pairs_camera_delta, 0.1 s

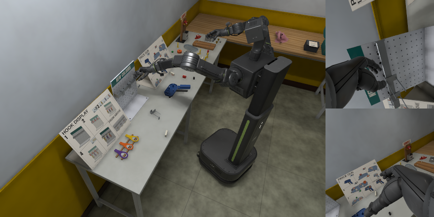R 354 -527 1603, -79 59 17, -30 -61 73, 81, tips 13 -10 103, 18 89 104, 3 90 105, -11 90 102, -24 88 86. L -170 -207 1506, -61 79 -9, 72 51 -48, 31, tips 13 -31 104, 18 -74 106, 3 -75 105, -7 -28 56, -17 -29 51. Base. Camera 1154, 0 -71 -70

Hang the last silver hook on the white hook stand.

R: position x=+0 y=+0 z=+0 rotation rx=+0.1 ry=+0.0 rz=+0.0 | L: position x=+2 y=-1 z=+2 rotation rx=+1.0 ry=+0.4 rz=-1.1 grip=+1 thumb thumb_x=+0 thumb_y=+0 thumb_z=+0 index index_x=+0 index_y=+0 index_z=+0 middle middle_x=+0 middle_y=+0 middle_z=+0 ring ring_x=+0 ring_y=+0 ring_z=+0 little little_x=+1 little_y=+0 little_z=+0 | base forward=+0 left=+0 turn_left=+0.0
